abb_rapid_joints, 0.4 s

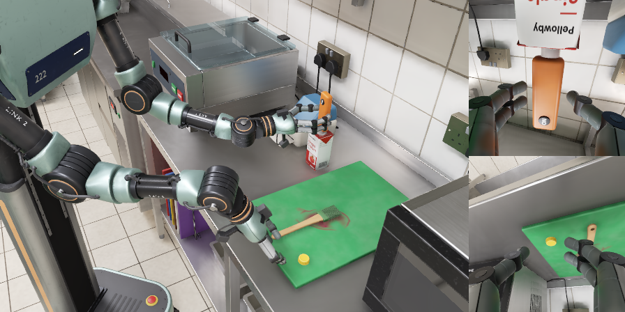R joints 26 -11 73 5 -70 -118, 661 -96 970, 46 26 -85, -50 87 -1, 49, tips 0 -33 146, 12 32 147, -12 32 147. L joints 14 -1 68 -112 -35 21, 688 349 1066, 85 52 9, -53 85 0, 55, tips 0 37 145, 12 -36 147, -12 -36 146. Torso joints 872. Camera 769 -733 1706, -24 76 -60, 95 30 -1
T_ROB_R: MoveAbsJ [25.8,-10.5,72.8,4.9,-69.9,-118.3], vmax, fine, tool0;
T_ROB_R: g_MoveTo 48.5;
T_ROB_R: Set_thumb [0.0,-33.4,145.8];
T_ROB_R: Set_index [11.5,32.4,146.6];
T_ROB_R: Set_middle [-11.5,32.1,146.7];
T_ROB_L: MoveAbsJ [14.3,-1.4,68.4,-111.6,-34.6,21.1], vmax, fine, tool0;
T_ROB_L: g_MoveTo 55.2;
T_ROB_L: Set_thumb [0.0,36.7,145.3];
T_ROB_L: Set_index [11.5,-35.6,146.6];
T_ROB_L: Set_middle [-11.5,-35.6,146.4];
Set_torso [871.9];

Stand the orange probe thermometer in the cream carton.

T_ROB_R: MoveAbsJ [25.7,-10.6,73.0,4.9,-70.0,-118.4], vmax, fine, tool0;
T_ROB_R: g_MoveTo 48.8;
T_ROB_R: Set_thumb [0.0,-33.6,145.8];
T_ROB_R: Set_index [11.5,32.8,146.8];
T_ROB_R: Set_middle [-11.5,32.2,146.9];
T_ROB_L: MoveAbsJ [9.1,-2.6,75.7,-110.4,-32.5,18.1], vmax, fine, tool0;
T_ROB_L: g_MoveTo 76.3;
T_ROB_L: Set_thumb [0.0,46.7,145.3];
T_ROB_L: Set_index [11.5,-45.6,146.6];
T_ROB_L: Set_middle [-11.5,-45.6,146.4];
